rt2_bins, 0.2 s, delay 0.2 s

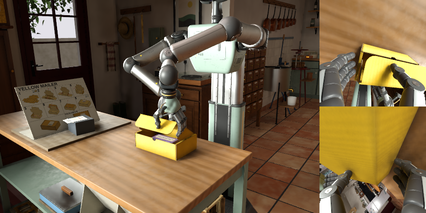R 485 15 79, 66 52 -54, -63 1 -77, 100, tips 0 -60 145, 23 58 147, 0 58 147, -23 58 147. L 640 89 144, -14 -12 -98, 20 -98 9, 83, tips 0 51 145, 23 -50 146, 0 -50 147, -23 -50 147. Base. Camera 1476 726 510, -75 -61 -25, -63 78 -3

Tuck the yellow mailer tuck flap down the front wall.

0 129 128 128 128 130 129 53 128 128 128 128 128 128 128 128 128 128 128 128 117 128 124 128 128 128 85 128 128 128 128 128 128 128 128 128 128 128 128 128 128 128
